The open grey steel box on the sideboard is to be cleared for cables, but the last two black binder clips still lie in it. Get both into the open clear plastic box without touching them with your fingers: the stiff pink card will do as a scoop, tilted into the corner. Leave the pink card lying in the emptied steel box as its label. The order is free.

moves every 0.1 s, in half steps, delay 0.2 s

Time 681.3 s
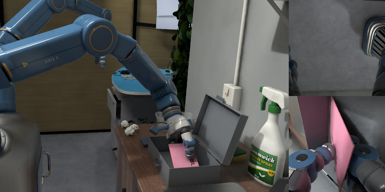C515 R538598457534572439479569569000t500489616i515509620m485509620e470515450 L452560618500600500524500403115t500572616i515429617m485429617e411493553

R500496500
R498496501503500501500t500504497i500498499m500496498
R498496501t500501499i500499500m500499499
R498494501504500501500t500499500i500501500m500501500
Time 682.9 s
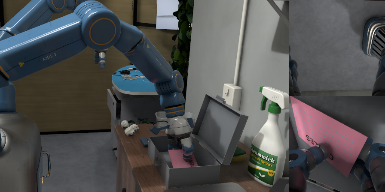C515 R536602465524594476474530592019t500478616i515520617m485520617e473508436 L452560618500600500524500403115t500572616i515429617m485429617e411493553

R491470529522500507500t500493500i500508500m500506499
R493432511518500504500t500497500i500505500m499502499
R494406494514500503500t500493500i500508500m500506499
R488398485510500503500t500498500i500503500m500502500
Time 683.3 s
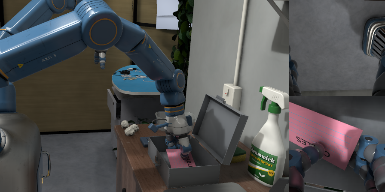C515 R535599470520598492473514595033t500471616i515526617m485527618e475507432 L452560618500600500524500403115t500572616i515429617m485429617e411493553

R482400479508500504500t500495500i500506500m500506500
R479402478507500502500t500498500i500502500m500503500
R473406478507500502500t500494500i500506500m500506500
R468416477t500498500i500502500m500502500
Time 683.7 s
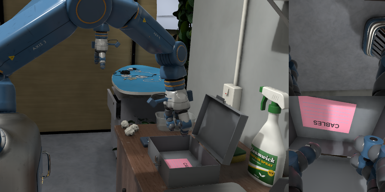C515 R532578467519598499473506596042t500467616i515532617m485532617e469495422 L452560618500600500524500403115t500572616i515429617m485429617e411493553

R474436482503500501500t500495500i500505500m500505500
R483456487
R491478493
hold
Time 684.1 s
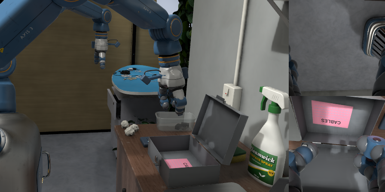C515 R526561463518598503473503596050t500463616i515536617m485536617e461484413 L451560618500600500524500403115t500572616i515429617m485429617e411493553

hold
hold
hold
hold
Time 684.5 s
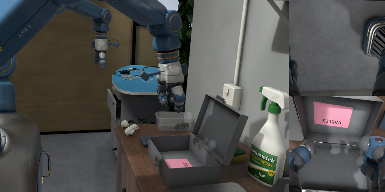C515 R525560462518598502473503596055t500460616i515538617m485538617e460483412 L452560618500600500524500403115t500572616i515429617m485429617e411493553

hold
hold
hold
hold
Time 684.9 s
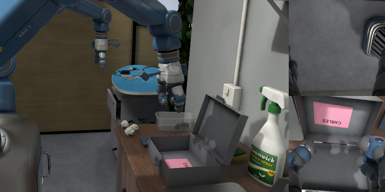C515 R525560462518598502473503596055t500460616i515538617m485538617e460483412 L452560618500600500524500403115t500572616i515429617m485429617e411493553

hold
hold
hold
hold
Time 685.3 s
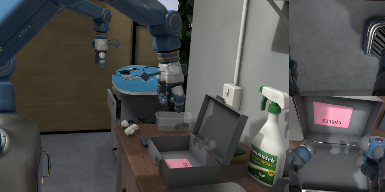C515 R525560462518598502473503596055t500460616i515538617m485538617e460483412 L452560618500600500524500403115t500572616i515429617m485429617e411493553

hold
hold
hold
hold
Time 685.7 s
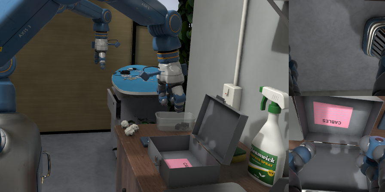C515 R525560462518598502473503596055t500460616i515538617m485538617e460483412 L452560618500600500524500403115t500572616i515429617m485429617e411493553

hold
hold
hold
hold
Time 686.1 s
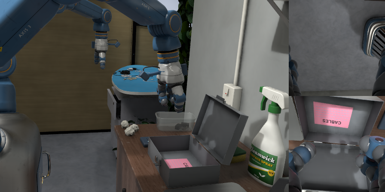C515 R525560462518598502473503596055t500460616i515538617m485538617e460483412 L452560618500600500524500403115t500572616i515429617m485429617e411493553

done
